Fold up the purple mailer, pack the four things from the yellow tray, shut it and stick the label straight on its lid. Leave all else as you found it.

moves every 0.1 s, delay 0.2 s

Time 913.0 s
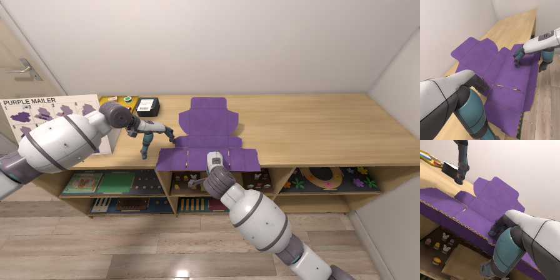C548 R503675361501597525502475597072t521512653i530604654m506603654e588652249 L440652380509596475440485421119t522522647i530370653m506370654e356594283 E500548

Rm501505505 L497528540487485497500t500486504i500509503m500506501
L504529533495494499500t500496501i500501500m500501500
L505523524m500499500
Rm501506505 L503515514501500501500i500496499
L501509507t500501500
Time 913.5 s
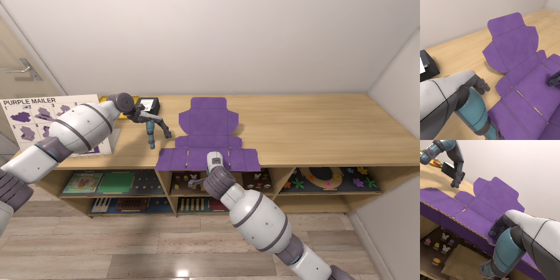C548 R503675361501597525502475597072t521512653i530604654m506603654e588653248 L438661397529584453465464414115t522510653i530375655m506374655e370599297 E500548

hold
Rm500507504
hold
hold
hold
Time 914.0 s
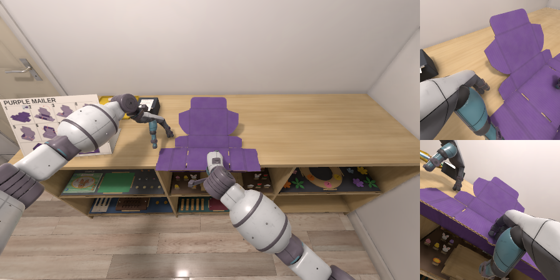C548 R503675361501597525502475597072t521512653i530604654m506604654e588653249 L438663399528585454465465413119t521512652i530372654m506372655e371599298 E500548

L500504505
Rm501507505 L500505506
hold
L500504504
hold
hold
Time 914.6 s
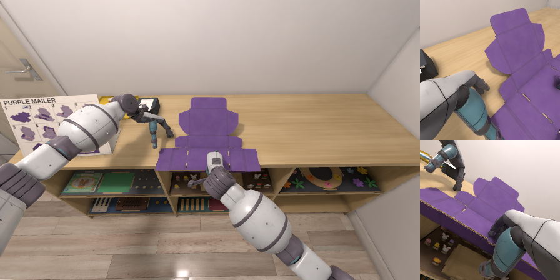C548 R503675361501597525502475597072t521512653i530604654m506604654e588653249 L438664400528585454465465413119t521512652i530372654m506372655e372599298 E500548

L511505498
Rm500508504 L521507493500501499500
L525508488500501497500
L522506484500501494500
L514500479501503489500
Rm501507505 L507495476502505483500e483508474
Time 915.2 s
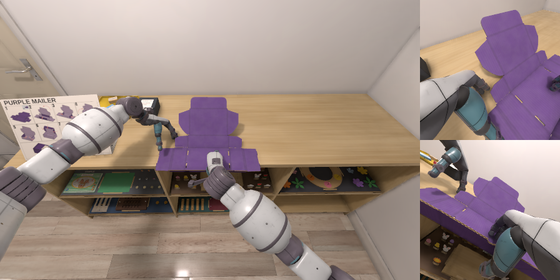C548 R503675361501597525502475597072t521512653i530604654m506605654e588653249 L446664396530585456464467413119t521512652i530372654m506373654e372601297 E500548

L509493478502507480500
L516495482502508481500
L522499490502508484500
L522503497502507488500
L515504501500505493500
